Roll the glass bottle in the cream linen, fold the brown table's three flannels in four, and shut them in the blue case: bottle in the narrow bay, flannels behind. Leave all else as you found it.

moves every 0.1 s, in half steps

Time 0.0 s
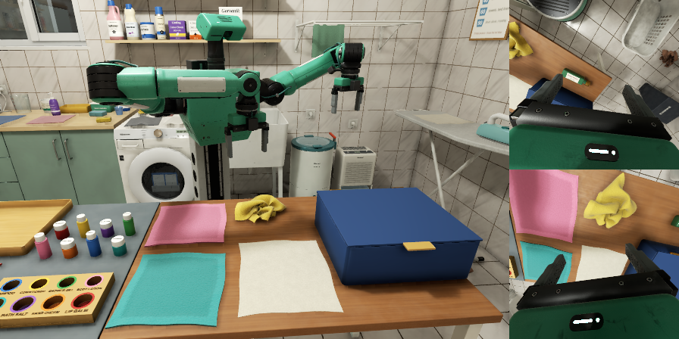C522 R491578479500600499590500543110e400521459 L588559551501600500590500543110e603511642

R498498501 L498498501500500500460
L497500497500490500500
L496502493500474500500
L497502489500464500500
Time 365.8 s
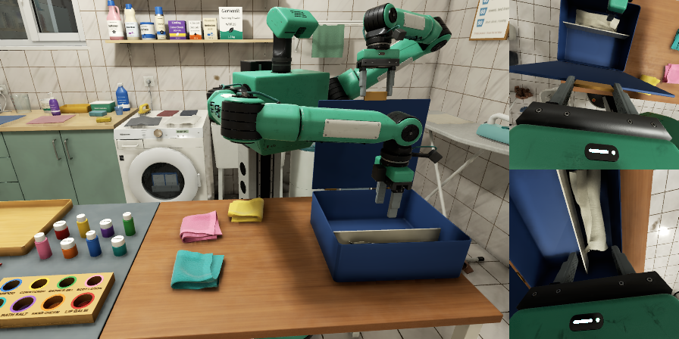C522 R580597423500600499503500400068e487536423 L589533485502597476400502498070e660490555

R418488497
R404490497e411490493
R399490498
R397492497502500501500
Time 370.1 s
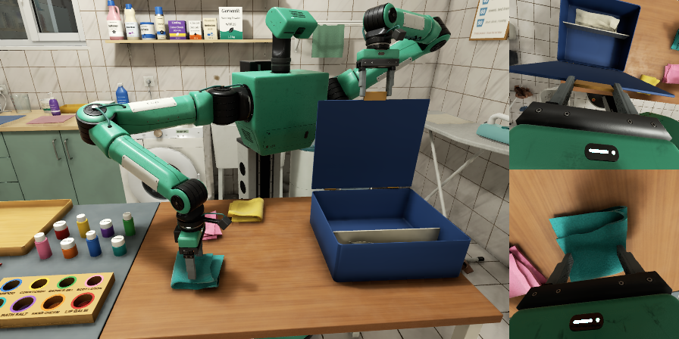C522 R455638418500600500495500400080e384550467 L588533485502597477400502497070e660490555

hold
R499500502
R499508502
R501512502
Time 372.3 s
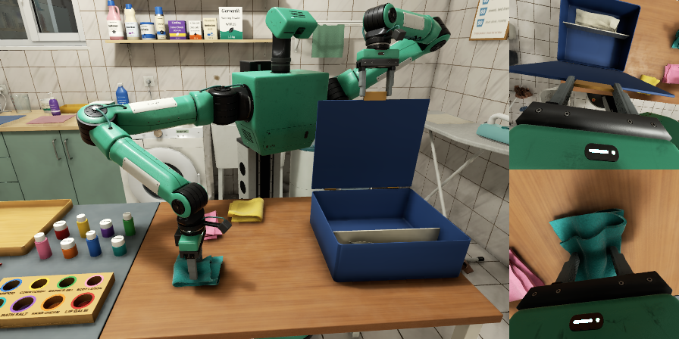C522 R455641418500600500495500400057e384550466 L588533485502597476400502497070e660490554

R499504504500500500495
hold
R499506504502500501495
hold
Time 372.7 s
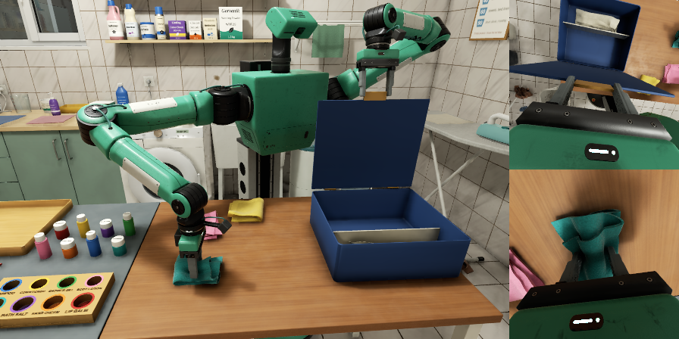C522 R455641418500600500495500400048e384550466 L588533485502597476400502497070e660490554

R499504504500500500495
hold
R499504502500500500495
hold
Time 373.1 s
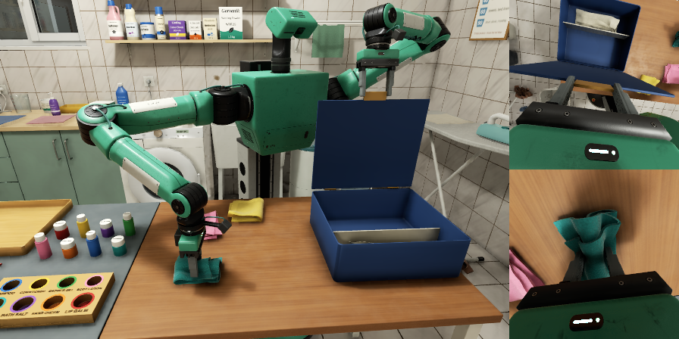C522 R455641418500600500495500400039e384550467 L588533485502597476400502497070e660490554

R499506504500500500495
hold
R499504504502500501495
hold
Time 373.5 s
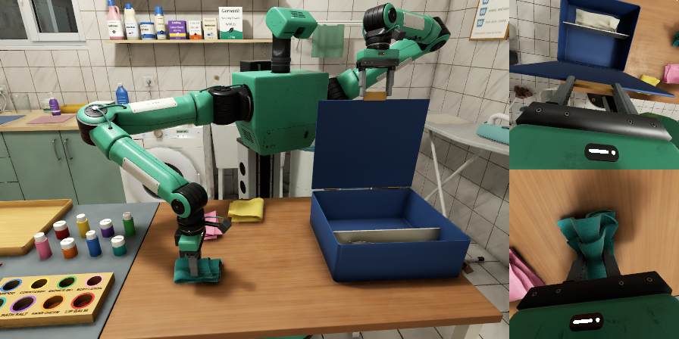C522 R455641418500600500495500400031e384550467 L588533485502597476400502497070e660490554

R499504502500500500495
hold
R499506504500502500495
hold
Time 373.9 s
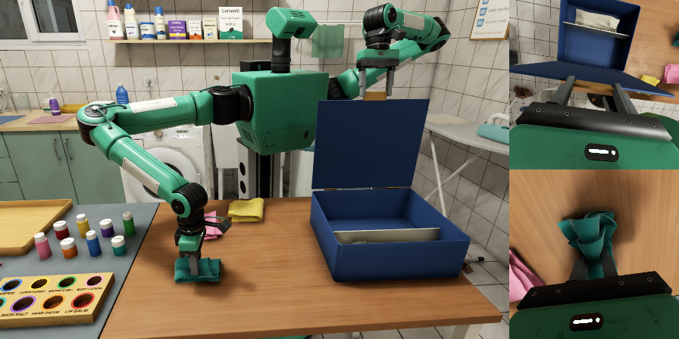C522 R455641418500600500495500400025e384550467 L588533485502597476400502497070e660490554

R499504504500500500495
hold
R499504504502500501495
hold
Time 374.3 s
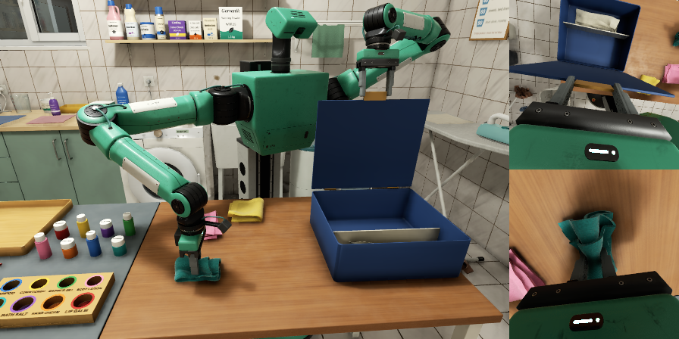C522 R455640418500600500495500400022e384550467 L588533485502597476400502497070e660490554

hold
hold
R499506502499500502495
hold
R499504504500500500504
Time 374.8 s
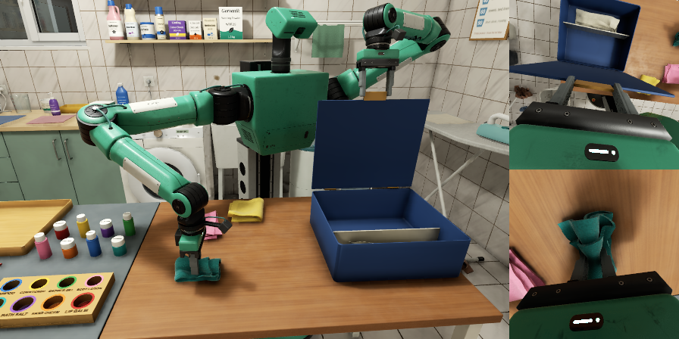C522 R455640418500600500495500400021e384550466 L588533485502597476400502497070e660490554

hold
hold
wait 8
R499484504
R499462502
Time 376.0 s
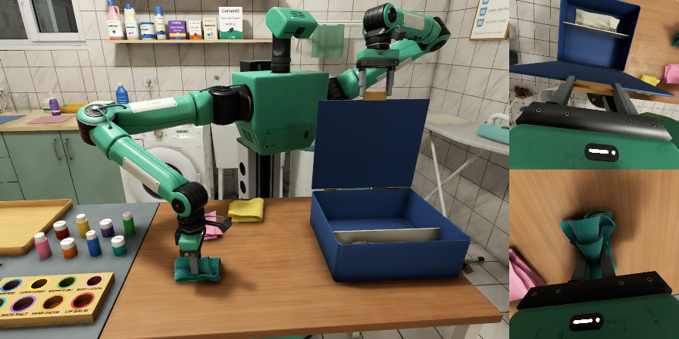C522 R455639418500600500495500400020e384550467 L588533485502597476400502497070e660490555

R503446503500500500504
R507434504
R513430506
R520434510502500501500
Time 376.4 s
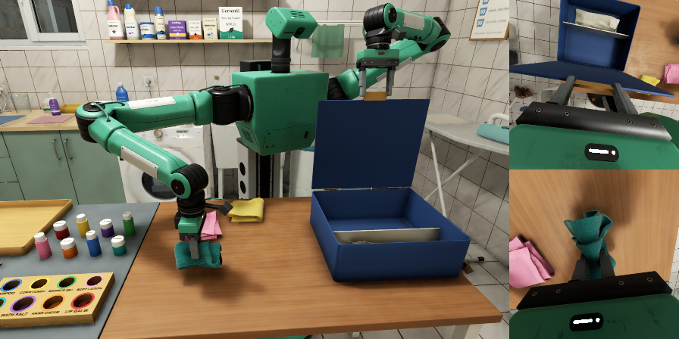C522 R456626418500600500495500400019e382549470 L588533485502597476400502497070e660490555

R534438513502498501500
R545440518
R553444520500498500500
R558448524500498500500
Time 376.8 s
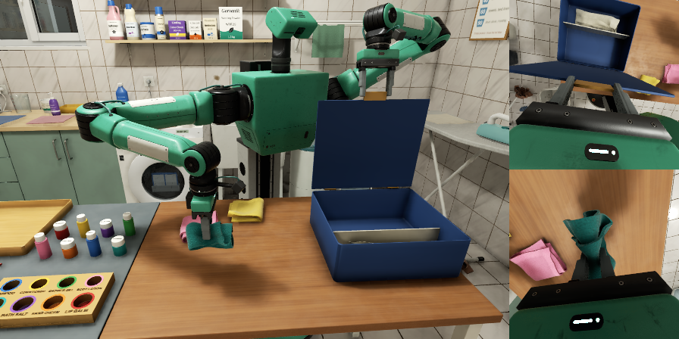C522 R465613421500600500496500400019e385548466 L588533485502597476400502497070e660490555

R560456524500498500500
R560466524500498500500e533490455
R558472522500496500500e535486454 Le502498499
R560474522
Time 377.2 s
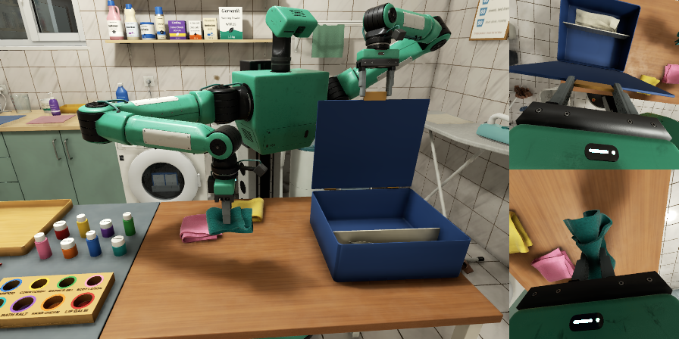C522 R479605426500600500498500400019e391546456 L588533485502597476400502497070e661490554

R560478524
R564480525500498500500 L501496504498502499500
R566482524
R568484524501498498500e557484451
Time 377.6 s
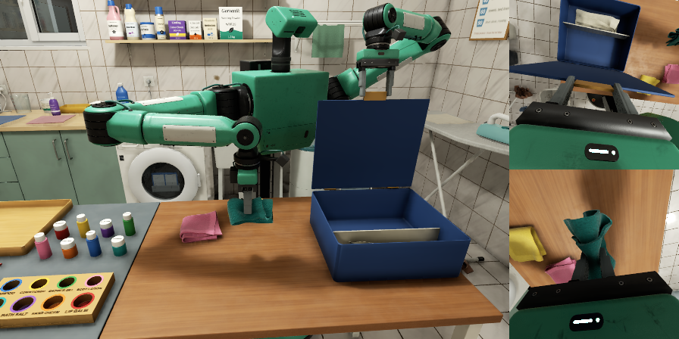C522 R491601430499600500499500400019e402544446 L588533485502597476400502497070e661490555

R569488527e563488451
R569490527500498500500e565490451
R556494521500496500500
R538496514
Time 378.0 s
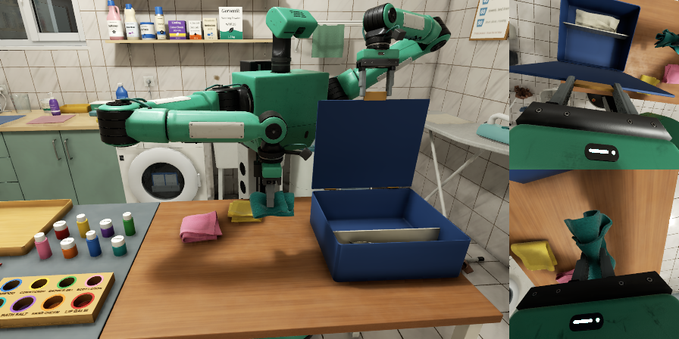C522 R507599436499600500501500400019e415542436 L588533485502597476400502497070e661490555

R518496509
hold
R499498502
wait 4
R498500501
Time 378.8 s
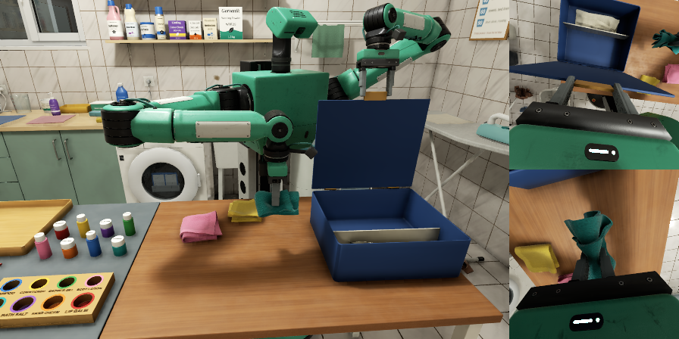C522 R510599437500600500501500400019e417541434 L589533485502597476400502497070e661490555

hold
R499498504
hold
hold
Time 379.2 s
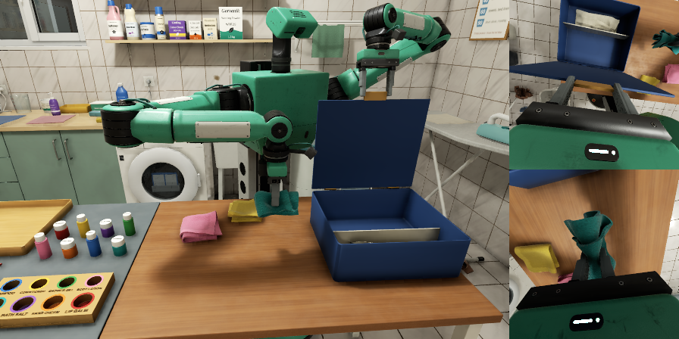C522 R510599437500600500501500400019e417542435 L589533485502597476400502498070e661490555

R499498502
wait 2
R520496510
R541492515
R561490520
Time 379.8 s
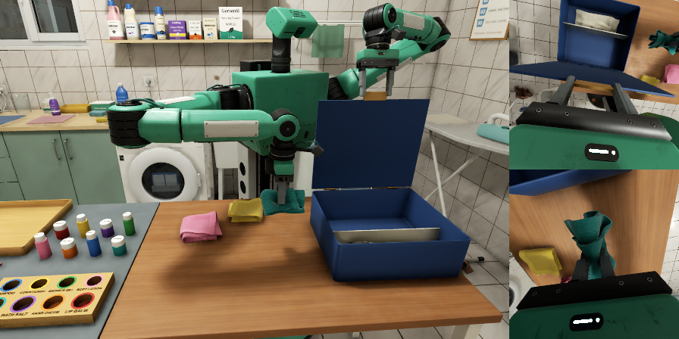C522 R516598438500600500501500400019e422541432 L588533485502597476400502497070e661490555

R574488526
R578490527500498500500
R578492525e591488471
R578492525e585486475
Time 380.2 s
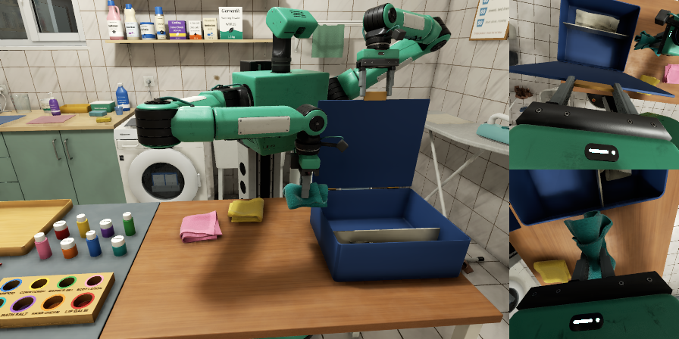C522 R533596444499600500502500400019e441539424 L588533485502597476400502497070e661490555

R576494525
R579496523
R577496523
R577496523499498498500
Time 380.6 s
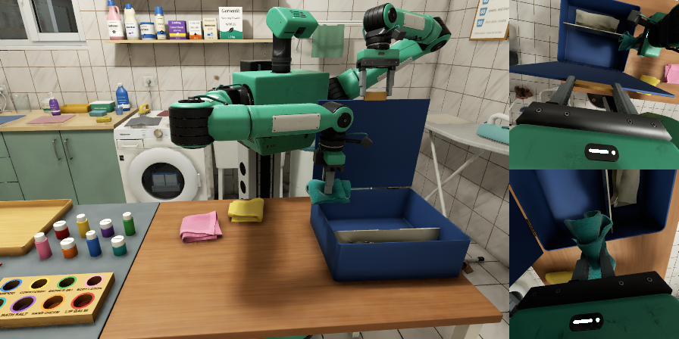C522 R551596448499600500502500400019e460538421 L589533485502597476400502498070e661490555

R577496521
R580498519
R580500519
R580502519e584498510
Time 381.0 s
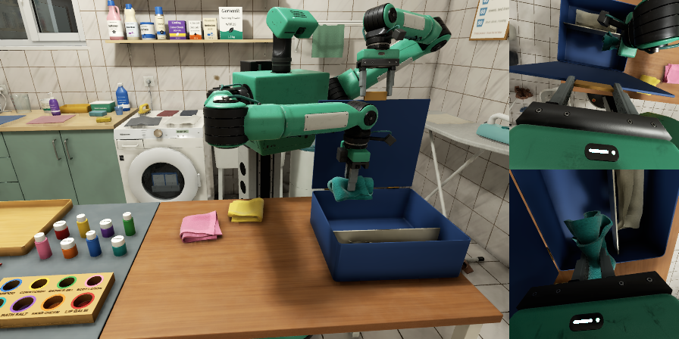C522 R569596452500600500502500400019e479538421 L589533485502597476400502498070e661490555

R584504520e589496516
R582506518
R582508518
R578510517
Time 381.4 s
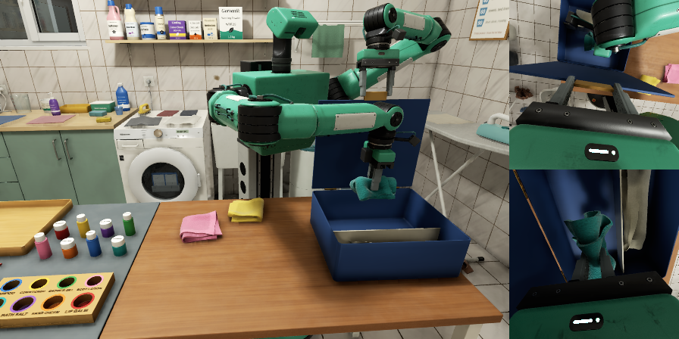C522 R588598456500600500502500400019e498538425 L589533485502597476400502498070e660490555

R576512516
R571514513
R567518512
R564532509
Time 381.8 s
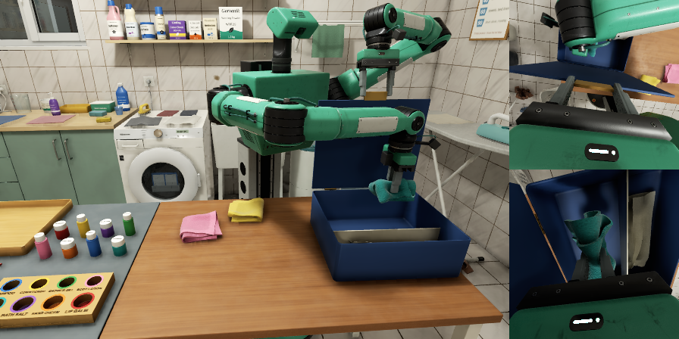C522 R604602459500600500502500400019e514541431 L589533485502597476400502498070e660490555

R560550508
R546562506
R529568506
R514574504
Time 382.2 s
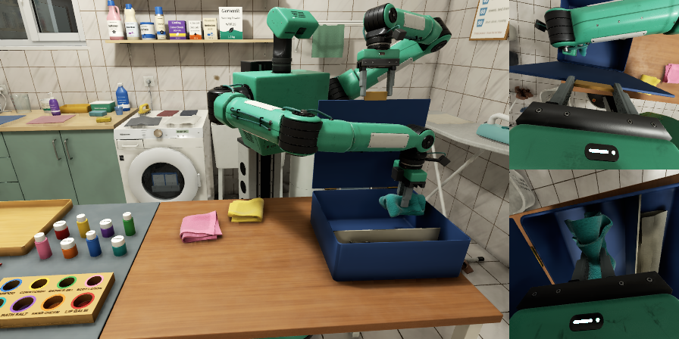C522 R614617460500600500502500400019e524549437 L589533485502597476400502498070e660490555

R504574501
R498562501
R498542501
R498520501
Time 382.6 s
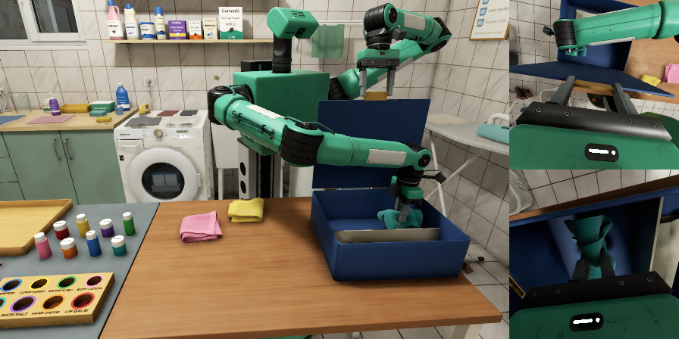C522 R614629460500600500502500400019e525557438 L589533485502597476400502498070e660490555

hold
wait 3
R496496501
hold
R496496499
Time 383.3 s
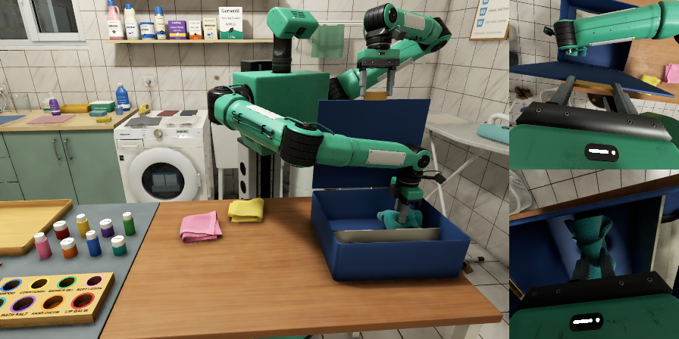C522 R614629460500600500502500400019e525557438 L589533485502597476400502498070e660490555

hold
hold
hold
R493504502
R489508503
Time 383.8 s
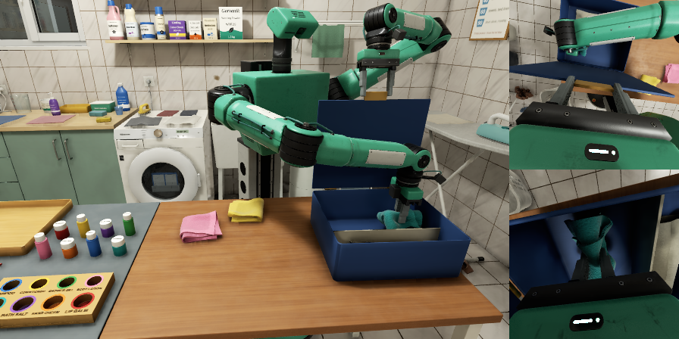C522 R614630459500600500502500400019e525557438 L589533485502597476400502498070e660490555

R485512502502498501500
R483514502
R481512501
R480510499
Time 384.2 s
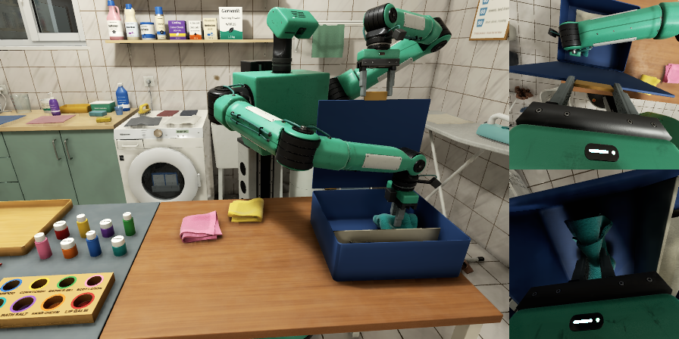C522 R611633460500600500503500400019e523559437 L589533485502597476400502498070e660490555

R479510501
R477508502
R475508500
R477508500
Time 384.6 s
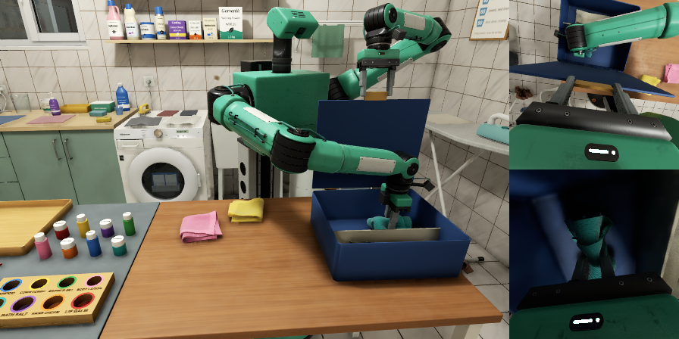C522 R606635459500600500503500400019e519560435 L589533485502597476400502498070e660490555

R479508501
R477508500
R481508501
R487506503
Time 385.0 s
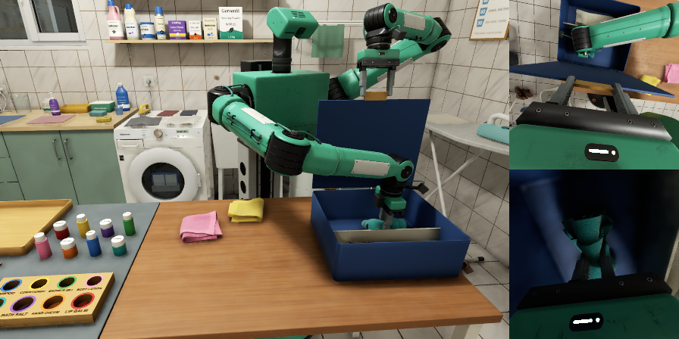C522 R602637459500600500503500400019e516561433 L589533485502597476400502498070e661490555

hold
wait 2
R496500501
R496504501
hold
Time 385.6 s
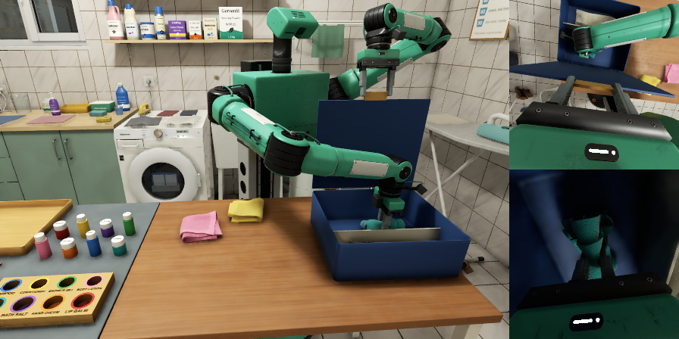C522 R601638459500600500503500400019e515561433 L589533485502597476400502498070e661490555

hold
hold
hold
R498498501
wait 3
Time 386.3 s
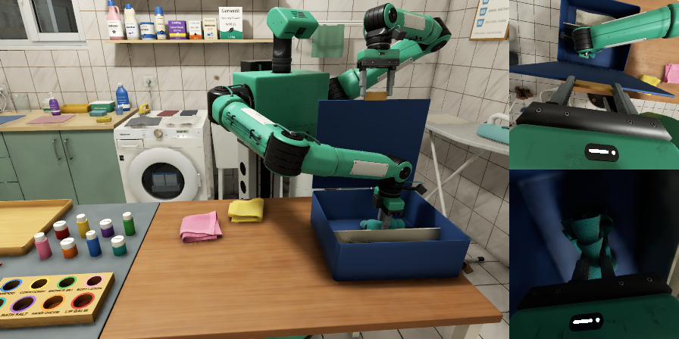C522 R601638459500600500503500400019e515561433 L589533485502597476400502498070e661490555

R498500501500500500540
R498500501500500500540
R498500501500500500540
R498498499500500500537
